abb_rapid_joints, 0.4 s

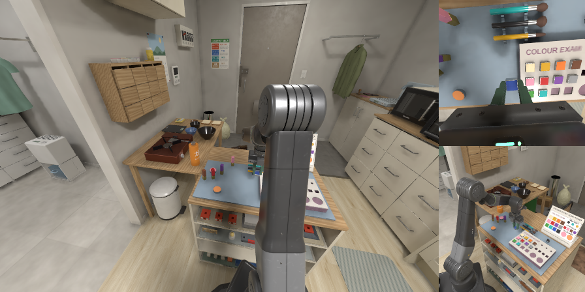R joints -36 32 84 0 63 10, 497 233 116, 0 0 -100, 43 -90 0, 25. Torso joints 335. Base. Camera -96 54 639, 69 50 -52, 58 -81 0
MoveAbsJ [-35.5,32.4,83.9,0.1,63.4,10.0], vmax, fine, tool0;
g_MoveTo 24.7;
Set_torso [334.6];
Set_base [0.0,0.0,0.0];

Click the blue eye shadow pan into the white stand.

MoveAbsJ [-25.1,28.2,91.9,0.1,59.7,0.2], vmax, fine, tool0;
g_MoveTo 0.0;
Set_base [0.1,0.1,0.0];
